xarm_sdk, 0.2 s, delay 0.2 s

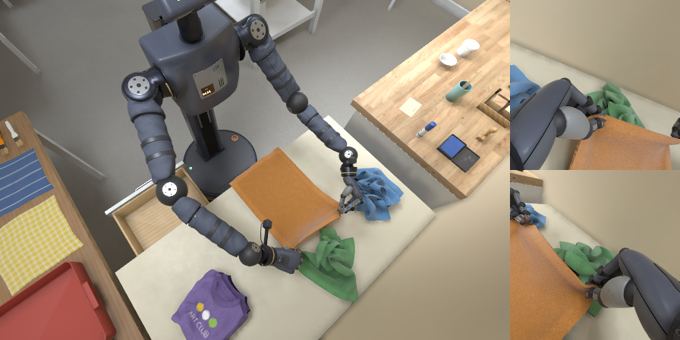R 756 -119 895, 6 42 -91, 86 45 26, 0, tips 15 40 126, 22 54 127, 3 49 125, -13 47 122, -28 49 109. L 756 133 892, 19 -91 -38, -98 -21 0, 0, tips 16 -42 124, 23 -53 126, 1 -50 126, -13 -47 121, -27 -49 109. Base. Camera 702 -290 1839, -29 26 -92, 63 77 2
right.set_servo_cartesian([755.7, -119.4, 894.9, 164.0, -19.3, 123.1])
right.set_gripper_position(0)
right.move_thumb(15.3, 40.4, 125.5)
right.move_index(22.2, 53.7, 126.7)
right.move_middle(3.3, 49.5, 125.3)
right.move_ring(-12.7, 47.3, 121.7)
right.move_little(-27.6, 48.9, 109.4)
left.set_servo_cartesian([756.4, 132.9, 892.2, 179.5, -68.0, -77.7])
left.set_gripper_position(0)
left.move_thumb(15.7, -41.9, 124.5)
left.move_index(22.5, -52.6, 126.4)
left.move_middle(1.5, -49.8, 126.2)
left.move_ring(-12.8, -47.0, 121.2)
left.move_little(-27.1, -49.1, 109.1)
base.move(0.0, 0.0, 0.0)

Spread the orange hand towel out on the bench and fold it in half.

right.set_servo_cartesian([759.0, -119.5, 893.6, 164.0, -19.0, 122.9])
right.move_thumb(20.0, 80.7, 103.9)
right.move_index(18.4, 28.2, 114.6)
right.move_middle(4.8, 39.8, 120.0)
right.move_little(-27.6, 48.4, 109.4)
left.set_servo_cartesian([759.6, 132.9, 890.9, 179.5, -67.9, -77.6])
left.move_thumb(19.8, -77.6, 104.9)
left.move_index(18.2, -28.2, 114.9)
left.move_middle(4.6, -38.9, 119.8)
left.move_ring(-12.8, -46.9, 121.1)
left.move_little(-27.0, -49.0, 109.1)
base.move(-0.2, 0.0, 0.0)
